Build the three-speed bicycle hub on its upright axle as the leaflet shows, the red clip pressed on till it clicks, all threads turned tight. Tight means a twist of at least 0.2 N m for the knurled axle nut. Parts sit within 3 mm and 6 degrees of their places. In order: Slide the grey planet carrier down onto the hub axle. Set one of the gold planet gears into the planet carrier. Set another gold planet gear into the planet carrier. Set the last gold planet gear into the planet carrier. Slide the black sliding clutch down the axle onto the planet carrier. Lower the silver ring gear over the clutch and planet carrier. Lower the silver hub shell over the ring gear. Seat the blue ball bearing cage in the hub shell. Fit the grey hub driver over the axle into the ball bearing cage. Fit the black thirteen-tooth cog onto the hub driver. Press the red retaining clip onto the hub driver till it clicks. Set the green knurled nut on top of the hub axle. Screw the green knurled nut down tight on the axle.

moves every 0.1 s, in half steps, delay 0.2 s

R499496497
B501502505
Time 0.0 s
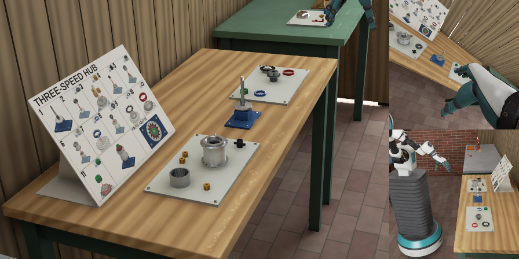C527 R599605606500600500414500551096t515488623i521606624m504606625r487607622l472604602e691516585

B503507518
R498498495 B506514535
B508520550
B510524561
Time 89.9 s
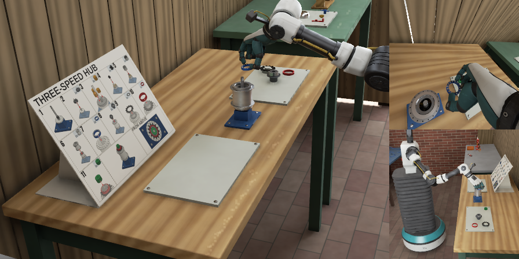C527 R531645642472595489460499592022t517521607i517571608m506544564r490542557l478541552e619633587

R493534459
R498546482
R500538494
R501520498
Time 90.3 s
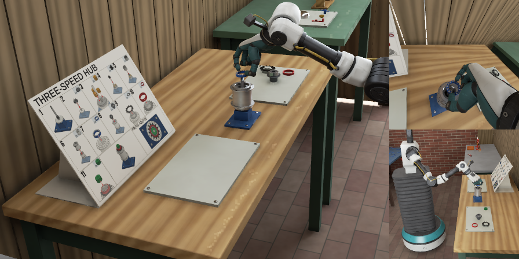C527 R527647627469594485456500590022t517521607i517571608m506544564r490542557l478541552e619639582

hold
hold
hold
hold
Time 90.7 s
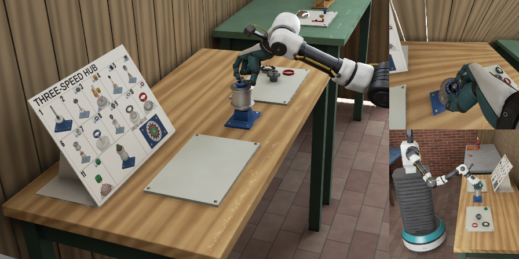C527 R527652627469594485456500590022t517521607i517571608m506544564r490542557l478541552e620641580

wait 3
R501496498501500503500
R501496498502500505500
R503498499502500507500
R503500499502500505500
R501504498
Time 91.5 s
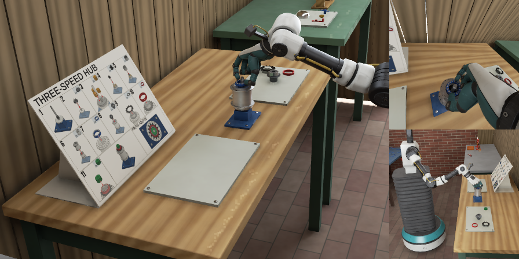C527 R526652627467593486456498590022t517521607i517571608m506544564r490542557l478541552e621641580

R501506498
hold
hold
hold
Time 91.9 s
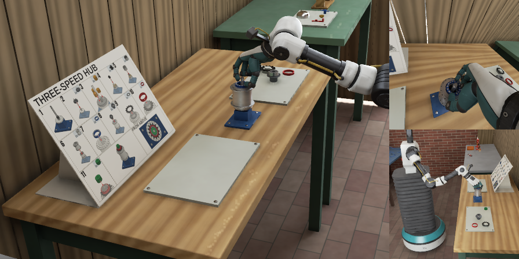C527 R526654627465593487456497590022t517521607i517571608m506544564r490542557l478541552e622642580

Rt499503499i500496499
Rt500501500i500499500
Rt500499500i500501500
Rt499496500i500503500
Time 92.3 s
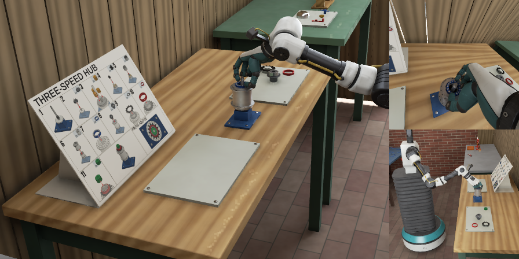C527 R526654627465593487456497590022t517521607i517571608m506544564r490542557l478541552e622642580

Rt499495501i500506500
Rt500496500m500499504r500500502l500498502
R501494496i499503500m500500506l501497503
R508484501i499501499m500499507r500498506l501499505
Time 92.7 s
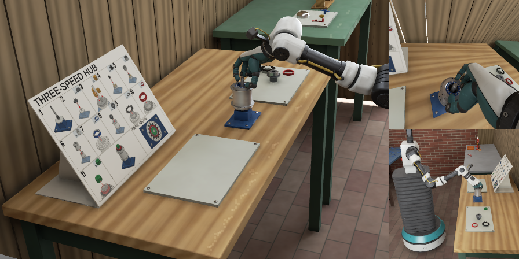C527 R526654627465593487456497590028t516517607i517576608m506544565r490542557l478541552e622642580

R523462508m500500505r500499505
R535450515m500500504r500501503l500500503
R541448517r500500502
R532460512l500500502
